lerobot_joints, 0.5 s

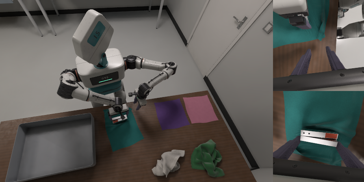R joints 130 -3 -127 101 133 -53 77, 370 27 835, -1 0 -100, -4 -100 0, 120. L joints 102 57 -88 126 106 -88 -20, 346 183 887, -3 -14 -99, -100 1 3, 51. Torso joints 248. Base. Camera 752 -38 1888, -46 23 -86, 35 93 6
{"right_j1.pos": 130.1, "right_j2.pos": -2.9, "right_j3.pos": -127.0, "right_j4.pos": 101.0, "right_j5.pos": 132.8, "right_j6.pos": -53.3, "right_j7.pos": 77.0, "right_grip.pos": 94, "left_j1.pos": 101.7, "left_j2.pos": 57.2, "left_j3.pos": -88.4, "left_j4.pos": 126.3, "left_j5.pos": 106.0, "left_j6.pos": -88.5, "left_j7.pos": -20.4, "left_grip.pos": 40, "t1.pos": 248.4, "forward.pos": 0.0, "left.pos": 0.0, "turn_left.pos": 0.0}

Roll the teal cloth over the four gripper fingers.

{"right_j1.pos": 130.1, "right_j2.pos": -3.2, "right_j3.pos": -127.3, "right_j4.pos": 101.3, "right_j5.pos": 132.2, "right_j6.pos": -52.6, "right_j7.pos": 77.6, "right_grip.pos": 86, "left_j1.pos": 101.6, "left_j2.pos": 57.2, "left_j3.pos": -88.4, "left_j4.pos": 126.3, "left_j5.pos": 106.0, "left_j6.pos": -88.5, "left_j7.pos": -20.5, "left_grip.pos": 40, "t1.pos": 248.4, "forward.pos": 0.0, "left.pos": 0.0, "turn_left.pos": 0.0}
